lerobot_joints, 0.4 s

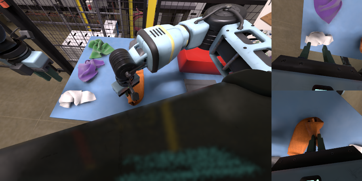R joints 116 21 -100 118 -96 81 75, 375 -40 70, 0 0 -100, -38 92 0, 7. L joints 124 51 -92 107 96 -92 34, 489 250 173, 0 -1 -100, -38 -92 1, 40. Torso joints 406. Base. Head -17 63. Camera 174 -19 491, 43 -13 -89, -30 -95 0
{"right_j1.pos": 115.9, "right_j2.pos": 21.1, "right_j3.pos": -100.1, "right_j4.pos": 117.9, "right_j5.pos": -95.6, "right_j6.pos": 81.2, "right_j7.pos": 74.9, "right_grip.pos": 7, "left_j1.pos": 124.2, "left_j2.pos": 50.9, "left_j3.pos": -92.1, "left_j4.pos": 107.4, "left_j5.pos": 96.1, "left_j6.pos": -91.7, "left_j7.pos": 34.0, "left_grip.pos": 37, "t1.pos": 405.8, "forward.pos": 0.0, "left.pos": 0.0, "turn_left.pos": 0.0, "pan.pos": -17.3, "tilt.pos": 63.0}

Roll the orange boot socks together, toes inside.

{"right_j1.pos": 112.8, "right_j2.pos": 28.0, "right_j3.pos": -97.4, "right_j4.pos": 118.2, "right_j5.pos": -93.2, "right_j6.pos": 75.4, "right_j7.pos": 65.7, "right_grip.pos": 7, "left_j1.pos": 124.2, "left_j2.pos": 50.9, "left_j3.pos": -92.1, "left_j4.pos": 107.4, "left_j5.pos": 96.0, "left_j6.pos": -91.6, "left_j7.pos": 33.9, "left_grip.pos": 37, "t1.pos": 405.8, "forward.pos": 0.1, "left.pos": 0.1, "turn_left.pos": 0.0, "pan.pos": -17.3, "tilt.pos": 62.9}
